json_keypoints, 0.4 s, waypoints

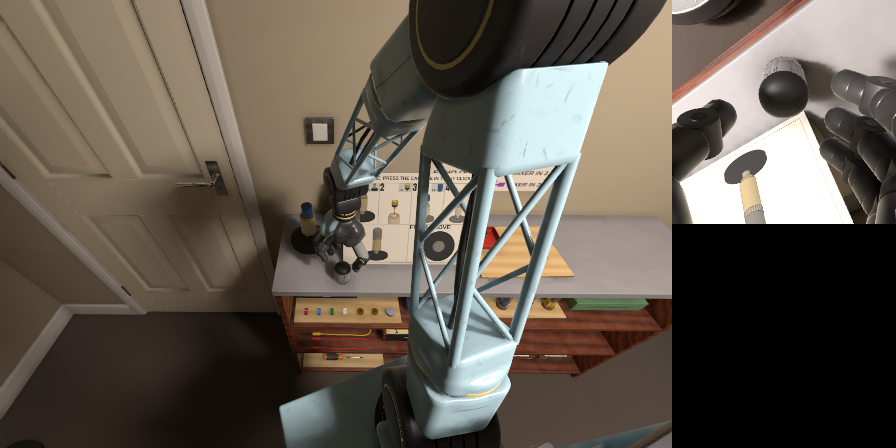R 494 -18 953, 1 0 -100, 84 54 1, 69, tips 0 -49 176, 30 43 178, 0 43 178, -30 43 178. Camera 16 176 1623, 65 -24 -72, -34 -94 0
{"arm": {"points": [492.5, -18.1, 1073.0, 456.6, -41.7, 952.5, 531.6, 6.0, 953.6], "thumb": [0.0, -49.5, 175.8], "index": [30.3, 42.9, 178.0], "middle": [0.0, 42.7, 177.8], "ring": [-30.3, 42.8, 178.0]}}

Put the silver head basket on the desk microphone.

{"arm": {"points": [495.8, -18.1, 1043.9, 462.8, -39.7, 924.0, 529.2, 2.5, 923.9], "thumb": [0.0, -44.3, 175.8], "index": [30.3, 38.3, 178.0], "middle": [0.0, 38.1, 177.8], "ring": [-30.3, 38.2, 177.9]}}
